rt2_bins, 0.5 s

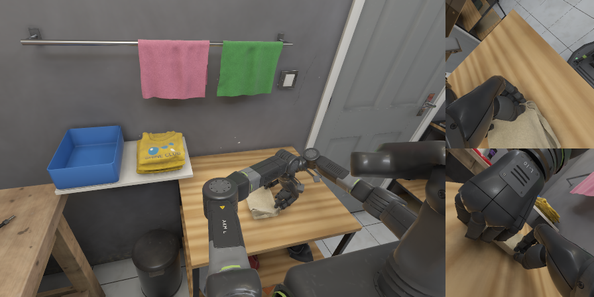R 596 -111 25, 8 44 -90, 0 90 44, 0, tips 14 39 124, 20 53 126, 4 51 125, -13 49 122, -28 51 110. L 481 -111 25, 0 42 -91, 0 91 42, 0, tips 13 -39 124, 21 -52 126, 3 -51 126, -13 -49 122, -28 -51 109. Base. Camera -47 301 731, 78 -24 -58, -25 -97 6

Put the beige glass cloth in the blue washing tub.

0 128 128 128 128 128 128 162 127 101 134 128 149 130 128 144 129 128 142 127 129 142 127 128 128 128 128 128 128 160 126 155 134 129 107 130 128 111 129 128 115 127 130 114 127 128 128 128
